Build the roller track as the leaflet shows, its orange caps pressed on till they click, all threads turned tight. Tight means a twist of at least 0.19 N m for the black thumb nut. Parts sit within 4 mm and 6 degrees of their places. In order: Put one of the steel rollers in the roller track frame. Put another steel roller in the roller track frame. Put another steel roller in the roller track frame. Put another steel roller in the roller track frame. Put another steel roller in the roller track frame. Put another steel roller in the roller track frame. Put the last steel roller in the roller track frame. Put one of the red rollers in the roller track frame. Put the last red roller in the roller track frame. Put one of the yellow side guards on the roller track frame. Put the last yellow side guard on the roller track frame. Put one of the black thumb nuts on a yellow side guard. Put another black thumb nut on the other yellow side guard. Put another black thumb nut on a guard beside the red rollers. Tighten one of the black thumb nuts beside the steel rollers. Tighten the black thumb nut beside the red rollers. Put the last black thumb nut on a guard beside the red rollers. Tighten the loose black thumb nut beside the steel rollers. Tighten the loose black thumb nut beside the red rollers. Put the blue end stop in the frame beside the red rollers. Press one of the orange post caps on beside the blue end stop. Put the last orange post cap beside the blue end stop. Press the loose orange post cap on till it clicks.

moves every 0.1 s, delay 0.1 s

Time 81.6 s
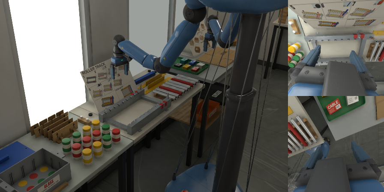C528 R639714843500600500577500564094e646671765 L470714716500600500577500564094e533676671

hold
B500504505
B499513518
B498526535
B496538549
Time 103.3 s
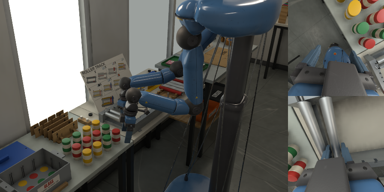C528 R481761667500600500560500580033e558686682 L483738586483599497484500599094e569702601

hold
R501486501
R504474505
R514475518
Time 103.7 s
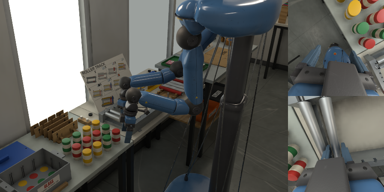C528 R481757667499600500560500580033e560688683 L483738586483599497484500599094e569702601

R525482532
R533491543
R537498548
R539501549
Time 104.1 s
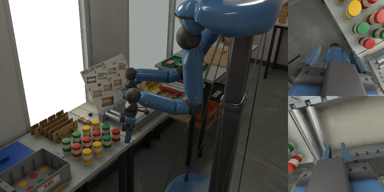C528 R493751682499600500560501580033e575696690 L483738586483599497484500599094e569702601

R538501549
R538501549
R539501549501499499500
R539501549
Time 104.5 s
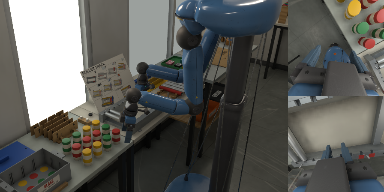C528 R510751702499600500560501580033e591701694 L483738586483599497484500599094e569702601

R538501550
R538501550
R538501549
R538501549
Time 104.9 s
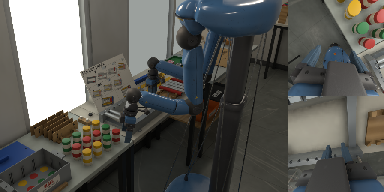C528 R528751723500600500560500580033e603703695 L483738586483599497484500599094e569702601

R538501549
R539501549
R539500550
R538500550
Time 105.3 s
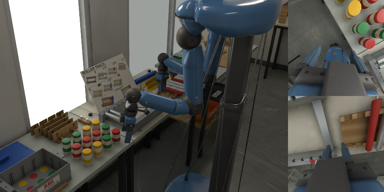C528 R545751744500600500560500580033e606703694 L483738586483599497484500599094e569702601

R538501550
R538501549
R536501547
R530500538
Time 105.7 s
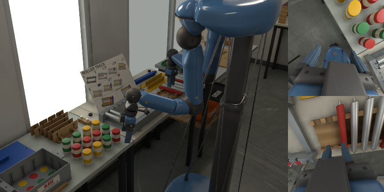C528 R562751765500600500560500580033e605702699 L483738586483599497484500599094e569702601

R522500528
R512500515
hold
R500500500
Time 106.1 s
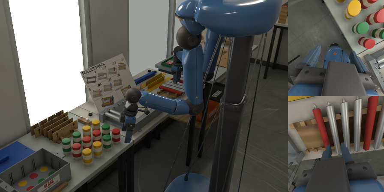C528 R570751775500600500560500580033e604702703 L483738586483599497484500599094e569702601

R500500500500500500500
R500502500
R501511499
R501521498500501500500
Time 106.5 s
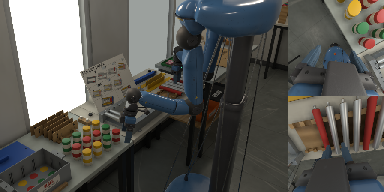C528 R570752775500600500560500580033e604702702 L483738586483599497484500599094e569702601

R501527499
R500529499
R500525499
R500518500
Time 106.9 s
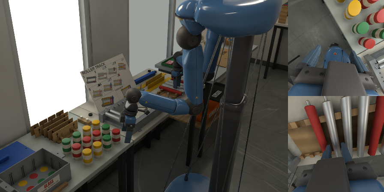C528 R571764774500600500560500580033e604702702 L483738586483599497484500599094e569702601

R500510501
hold
hold
R500499500500500500467
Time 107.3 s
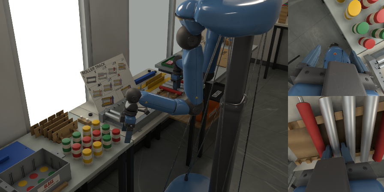C528 R571768774500600500560500580033e604702702 L483738586483599497484500599094e569702601

hold
hold
hold
hold
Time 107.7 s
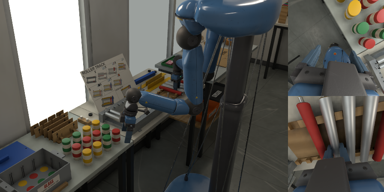C528 R571768774500600500560500580024e604702702 L483738586483599497484500599094e569702601

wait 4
R500499501
hold
hold
hold
R498484497
R495467492
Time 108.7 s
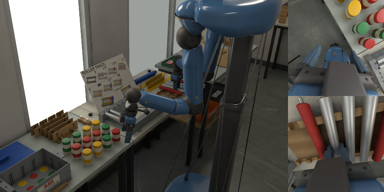C528 R571767774500600500560500580024e604702702 L483738586483599497484500599094e569702601

R485459480
R475458468
R468466459
R463475454
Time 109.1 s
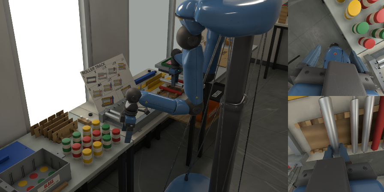C528 R562750764500600501560499580024e605703697 L483738586483599497484500599094e569702601

R461484450
R461489449
R460493449
R459496449
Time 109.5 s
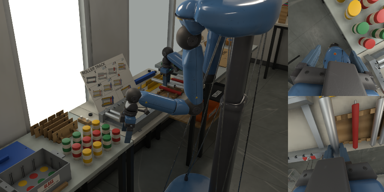C528 R544743743501600501560499580024e605703695 L483738586483599497484500599094e569702601

R459498449
R459500449
R459500448
R459500448
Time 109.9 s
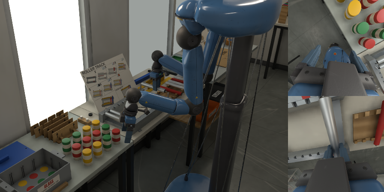C528 R526743721501600501560499580024e597702696 L483738586483599497484500599094e569702601

R459500449
R459502449
R459504448
R459506448
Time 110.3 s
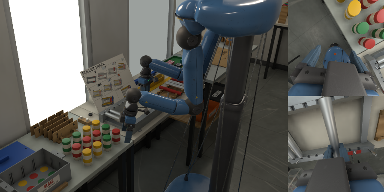C528 R507743700501600501560499580024e583699693 L483738586483599497484500599094e569702601

R459510450
R462515453
R473520465
R484522479
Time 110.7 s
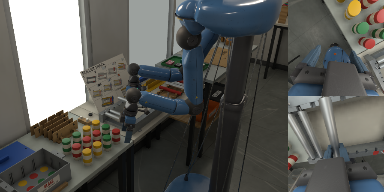C528 R490749679501600500560499580024e568693687 L483738586483599497484500599094e569702601

R493514491
hold
hold
hold
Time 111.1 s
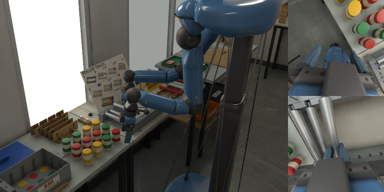C528 R487754676500600500560500580024e566692686 L483738586483599497484500599094e569702601

R500508499
R500517498
R500517498
R500513500
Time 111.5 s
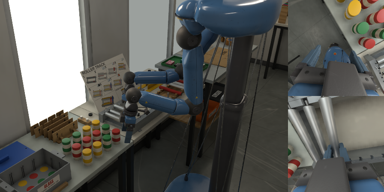C528 R487759676500600500560500580024e565692686 L483738586483599497484500599094e569702601

R500507500
hold
R501500500
hold
